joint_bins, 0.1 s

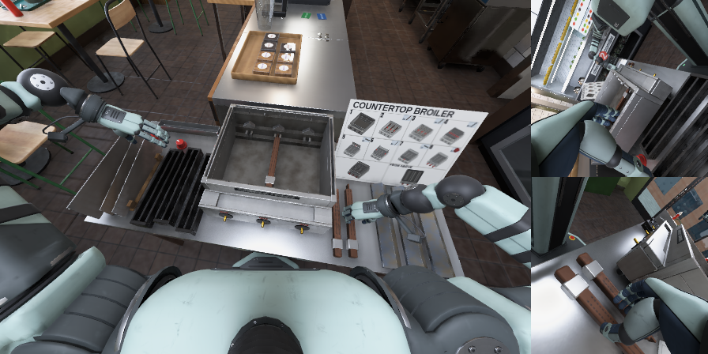R joints 123 94 47 132 64 -10 -133, 284 -303 801, -2 -17 -99, 16 97 -17, 34, tips 12 16 104, 17 62 105, 3 63 105, -10 63 102. L joints 144 32 -25 83 -68 -61 -81, 455 334 996, 16 -11 -98, 16 98 -9, 81, tips 13 10 103, 18 -89 104, 3 -89 105, -11 -90 102. Torso joints 671. Base. Head 0 60. Camera 119 0 1387, 49 0 -87, 0 -100 0

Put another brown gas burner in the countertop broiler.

128 128 128 128 128 128 128 109 128 128 128 128 128 128 128 128 128 128 128 128 128 128 128 128 128 128 128 255 128 128 128 128 128 128 128 128 128 128 128 128 128 128 128 128 128 128
